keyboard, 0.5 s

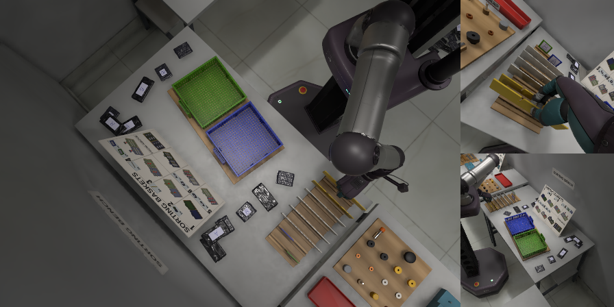R 424 1130 51, 0 100 0, -71 0 -70, 0, tips 15 40 124, 23 53 125, 6 53 126, -9 41 57, -21 41 52. Base. Camera 1972, 0 99 16, 100 0 0

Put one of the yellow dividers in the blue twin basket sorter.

> a84 r59 w5 e17 ring 0 1 -1
